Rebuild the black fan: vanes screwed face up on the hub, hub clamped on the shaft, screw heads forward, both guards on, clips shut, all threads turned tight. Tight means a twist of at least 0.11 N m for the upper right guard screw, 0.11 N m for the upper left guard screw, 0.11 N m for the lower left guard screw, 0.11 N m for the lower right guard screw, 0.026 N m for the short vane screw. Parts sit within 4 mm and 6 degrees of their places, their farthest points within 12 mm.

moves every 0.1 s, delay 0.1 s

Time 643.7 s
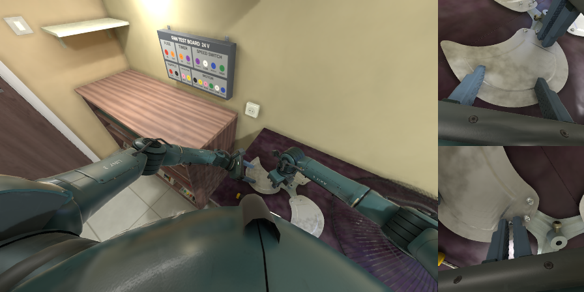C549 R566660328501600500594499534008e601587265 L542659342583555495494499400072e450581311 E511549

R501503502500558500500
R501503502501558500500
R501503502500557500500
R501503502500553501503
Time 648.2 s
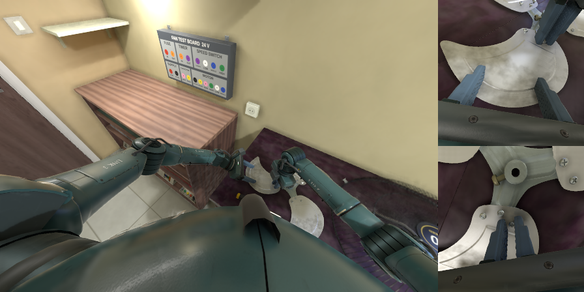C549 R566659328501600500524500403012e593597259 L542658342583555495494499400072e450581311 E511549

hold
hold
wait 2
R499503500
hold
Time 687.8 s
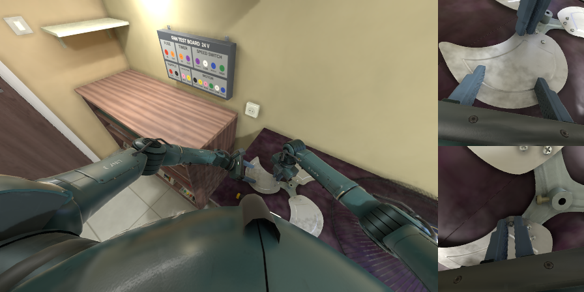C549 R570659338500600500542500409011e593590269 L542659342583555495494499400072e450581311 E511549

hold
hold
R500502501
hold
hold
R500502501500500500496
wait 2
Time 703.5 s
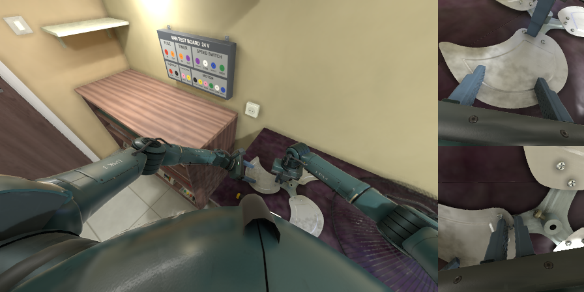C549 R571659333500600500592500460011e599587267 L542658342583555495494499400072e450581311 E511549

R499502494
R503502497
R506501504
R506501509
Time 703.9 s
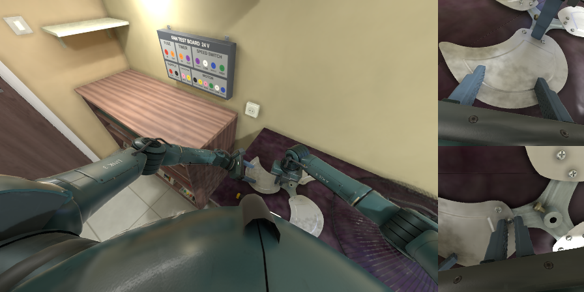C549 R570659331500600501592500460011e601587265 L542658342583555495494499400072e450581311 E511549

R504501510
R500502506
R496502500
R495501494
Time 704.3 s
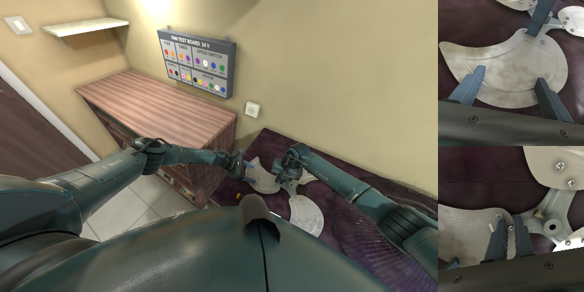C549 R571659333500600500592500460011e599587266 L542658342583555495494499400072e450581311 E511549

R499501493
R503502497
R506502504
R506502509
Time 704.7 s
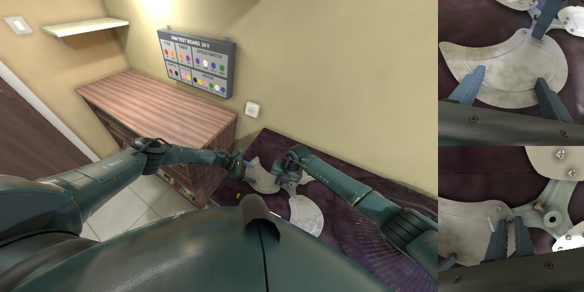C549 R570659331500600501592500460012e601587265 L542658342583555495494499400072e450581311 E511549

R504502509
R502502506
R500501501
R498501498
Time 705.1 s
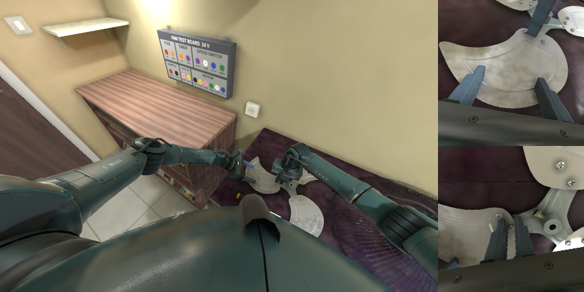C549 R571659333500600500592500460012e600587266 L542658342583555495494499400072e450581311 E511549

hold
R500502500
hold
hold
R500503500
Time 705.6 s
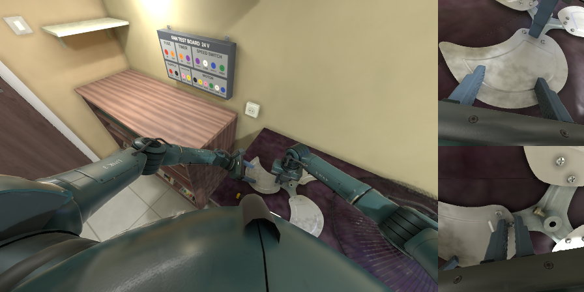C549 R571659332500600500592500460011e600587266 L542658342583555495494499400072e450581311 E511549

hold
hold
R500502501
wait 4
R499502501
hold
hold
hold
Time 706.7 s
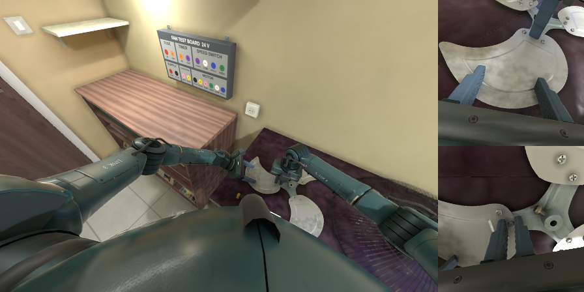C549 R570659332500600500592500460012e600587266 L542658342583555495494499400072e450581311 E511549

R500502501500500500495
hold
hold
hold
R500502501499511501500
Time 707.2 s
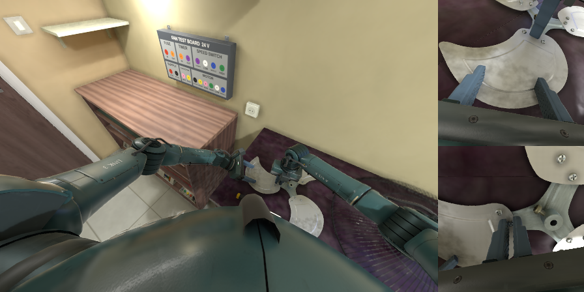C549 R570659332501600501592500460008e600587266 L542658342583555495494499400072e450581311 E511549

R500502501499532501497
R500502501499547501500
R500502501499552500500
R500503502499552500500
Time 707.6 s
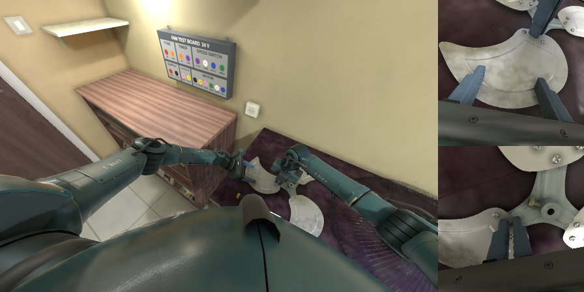C549 R570659332500600500570500428008e599589265 L542658342583555495494499400072e450581311 E511549

R501503502500553500500
R501503502500542501500e492510494
R500503501500522501500
hold
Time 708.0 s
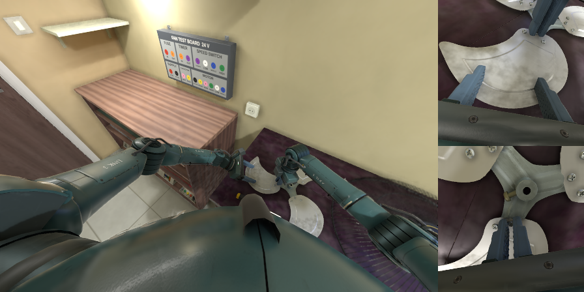C549 R570659332500600500507500400008e596593263 L542658342583555495494499400072e450581311 E511549

hold
R501502501
hold
hold
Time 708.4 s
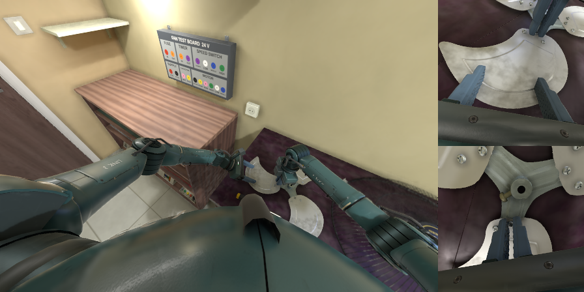C549 R570659332500600501501501400007e595593262 L542658342583555495494499400072e450581311 E511549

hold
R500502501500500500504
hold
hold
R501501502
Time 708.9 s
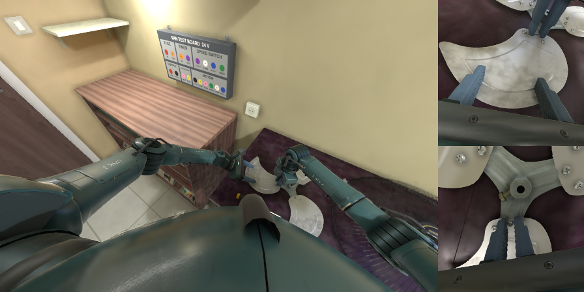C549 R570659332500600501501501400012e595593262 L542658342583555495494499400072e450581311 E511549

hold
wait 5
R501501502499500500500
hold
hold
